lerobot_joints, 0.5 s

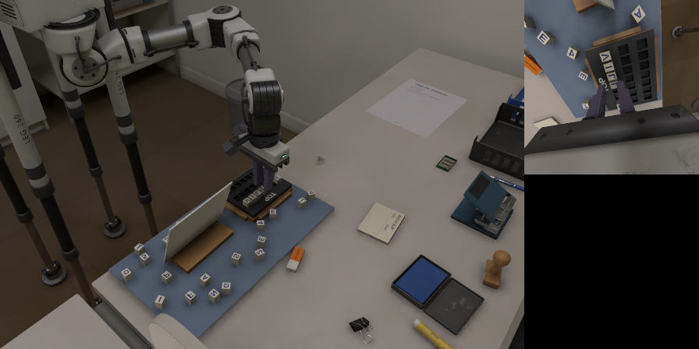R joints -62 95 90 106 -95 -88 55, 724 75 826, 0 -1 -100, -99 15 0, 21. Torso joints 541. Camera 1153 -535 1494, -44 62 -65, 81 58 1
{"j1.pos": -62.0, "j2.pos": 95.0, "j3.pos": 89.8, "j4.pos": 105.7, "j5.pos": -95.2, "j6.pos": -88.5, "j7.pos": 54.8, "grip.pos": 19, "t1.pos": 541.0}

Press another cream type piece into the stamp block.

{"j1.pos": -44.9, "j2.pos": 94.8, "j3.pos": 87.7, "j4.pos": 94.4, "j5.pos": -98.8, "j6.pos": -91.5, "j7.pos": 86.7, "grip.pos": 19, "t1.pos": 541.2}
